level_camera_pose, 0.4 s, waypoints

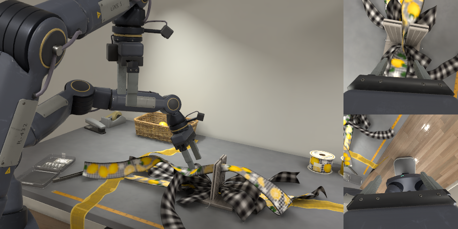R -93 187 827, 0 100 0, 30 0 -95, 110. L 110 510 1240, 45 89 -10, -32 6 -94, 73. Camera 631, 1 27 96, 100 -5 0
R477547457500600500530500405110 L528628560545589490468506406073

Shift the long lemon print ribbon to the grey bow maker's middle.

L530637560533594495467506406073
